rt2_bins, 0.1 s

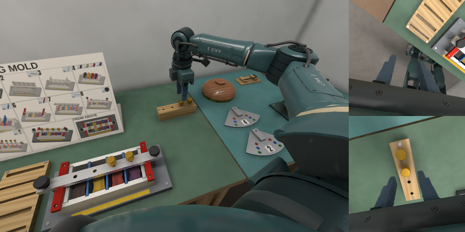R 512 -340 106, -2 0 -100, -97 23 1, 42. L 328 311 242, 0 0 -100, 16 -99 0, 42. Base. Camera 99 -44 470, 61 -39 -69, -53 -85 0

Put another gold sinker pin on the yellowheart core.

0 129 128 124 128 127 127 158 128 128 128 128 128 128 158 128 128 128
